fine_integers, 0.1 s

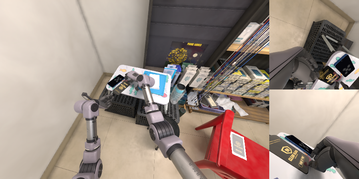R 763 29 580, 37 38 -84, 59 61 54, 8, tips 15 36 124, 21 59 125, 5 59 125, -11 40 66, -27 38 60. L 615 155 568, 69 -72 -11, 1 -13 99, 12, tips 15 -33 125, 22 -60 125, 5 -60 126, -11 -40 66, -27 -38 59. Base. Head -3 53. Camera 234 -4 1149, 60 -3 -80, -5 -100 0
76332,2932,58041,10650,26230,7605,819,1511,3555,12450,2148,5876,12516,500,5872,12493,-1130,4008,6617,-2705,3769,5995,61484,15497,56846,16187,5758,6378,1194,1464,-3328,12465,2163,-6037,12525,500,-6008,12567,-1131,-4012,6606,-2713,-3799,5915,0,0,0,-522,9288

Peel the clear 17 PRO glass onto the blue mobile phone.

76356,2949,58017,10650,26222,7608,1009,1512,3372,12519,2144,5840,12439,500,5880,12490,-1133,3939,6617,-2706,3766,6025,61547,15524,57536,16852,3898,6591,1153,1481,-3391,12384,2202,-6096,12532,500,-6000,12569,-1134,-4022,6588,-2740,-3792,5924,0,9,3,-530,9291
